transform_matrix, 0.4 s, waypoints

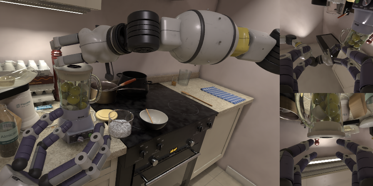R 952 185 357, 88 32 -35, -34 94 0, 88, tips 29 -61 234, 29 52 233, -29 52 233, -29 -52 233. L 686 228 200, 49 -75 45, 86 50 -9, 126, tips 30 75 235, 29 -76 234, -29 -76 234, -29 75 234. Camera 278 328 491, 76 -53 -37, -53 -84 13
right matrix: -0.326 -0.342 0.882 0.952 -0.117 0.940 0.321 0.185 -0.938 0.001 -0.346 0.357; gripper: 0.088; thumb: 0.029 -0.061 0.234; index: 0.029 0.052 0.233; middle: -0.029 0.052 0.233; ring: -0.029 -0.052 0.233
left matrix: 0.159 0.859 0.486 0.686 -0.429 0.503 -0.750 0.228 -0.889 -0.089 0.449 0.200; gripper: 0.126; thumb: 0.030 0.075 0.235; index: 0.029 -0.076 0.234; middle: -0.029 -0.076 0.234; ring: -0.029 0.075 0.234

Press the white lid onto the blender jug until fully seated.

right matrix: -0.326 -0.342 0.881 0.952 -0.117 0.940 0.321 0.185 -0.938 0.001 -0.347 0.345; gripper: 0.095; thumb: 0.029 -0.060 0.234; index: 0.029 0.060 0.234; middle: -0.029 0.060 0.234; ring: -0.029 -0.060 0.234
left matrix: 0.155 0.862 0.483 0.687 -0.426 0.500 -0.754 0.227 -0.891 -0.089 0.445 0.201; gripper: 0.125; thumb: 0.029 0.075 0.235; ring: -0.029 0.076 0.234
